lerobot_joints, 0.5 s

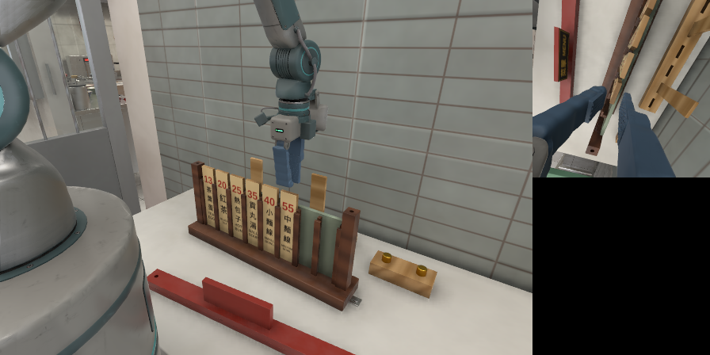R joints -6 35 114 1 30 74, 527 53 253, 1 1 -100, 93 37 2, 25. Torso joints 311. Base. Camera 102 -425 534, 54 74 -40, 80 -60 0
{"j1.pos": -5.9, "j2.pos": 35.5, "j3.pos": 113.8, "j4.pos": 0.6, "j5.pos": 29.8, "j6.pos": 73.8, "grip.pos": 28, "t1.pos": 310.6, "forward.pos": 0.0, "left.pos": 0.0, "turn_left.pos": 0.0}

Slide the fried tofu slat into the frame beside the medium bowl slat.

{"j1.pos": -7.0, "j2.pos": 37.8, "j3.pos": 105.7, "j4.pos": 1.2, "j5.pos": 36.4, "j6.pos": 32.8, "grip.pos": 28, "t1.pos": 310.4, "forward.pos": 0.0, "left.pos": 0.1, "turn_left.pos": 0.0}
